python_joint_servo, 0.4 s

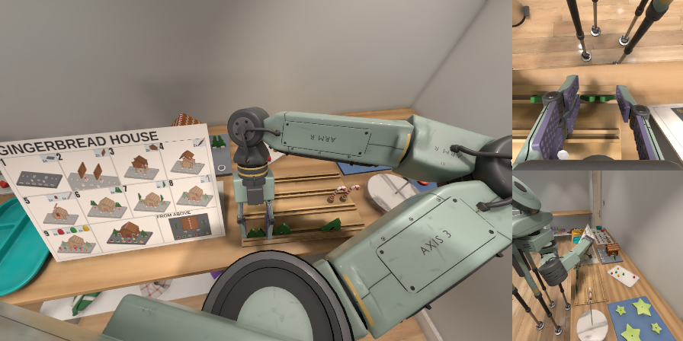R joints 57 108 -75 141 -42 96 67, 395 53 921, -44 -14 -89, -31 95 0, 46. Torso joints 617. Base. Head 13 50. Camera 231 17 1343, 63 14 -77, 22 -98 0
arm.servo_j([1.000, 1.889, -1.310, 2.457, -0.732, 1.674, 1.169])
arm.gripper.move(0.046)
torso.move(0.617)
base.move(0.000, 0.000, 0.000)
head.move(0.220, 0.872)

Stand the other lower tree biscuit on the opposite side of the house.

arm.servo_j([1.000, 1.887, -1.314, 2.459, -0.737, 1.671, 1.169])
arm.gripper.move(0.029)
